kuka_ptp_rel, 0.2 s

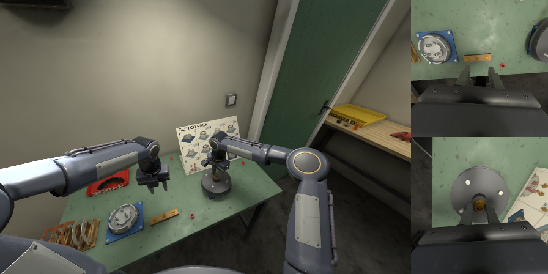R joints 0 56 42 76 -53 78 -87, 531 -24 115, 0 0 -100, 65 76 0, 29. L joints -14 7 -6 111 -21 66 35, 377 220 193, 1 1 -100, 29 -96 0, 41. Torso joints 524. Base. Camera 60 6 704, 80 5 -59, 6 -100 0

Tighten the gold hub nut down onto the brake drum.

R: PTP_REL {A1 1.96, A2 1.76, A3 4.26, A4 0.01, A5 -3.47, A6 2.12, A7 -23.52}
L: PTP_REL {A1 0.03, A2 0.05, A3 -0.02, A4 0.07, A5 -0.02, A6 -0.13, A7 0.00}
